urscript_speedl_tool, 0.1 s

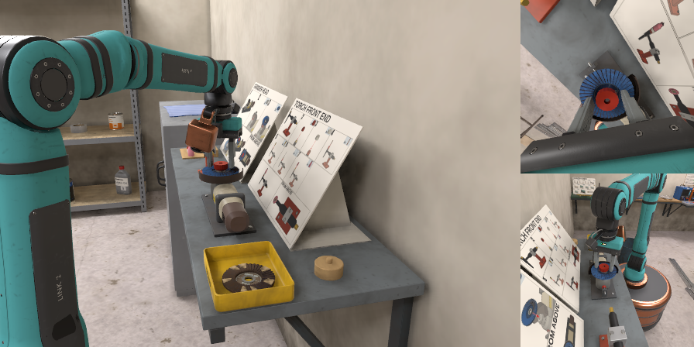R -106 328 1081, 1 100 0, 98 -1 -19, 48. Camera 445, 0 31 95, 100 0 0

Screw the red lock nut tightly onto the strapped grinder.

speedl(in_tool([0.000, 0.003, -0.002, 0.00, 0.01, -1.84]), a=5)
rq_move(143)
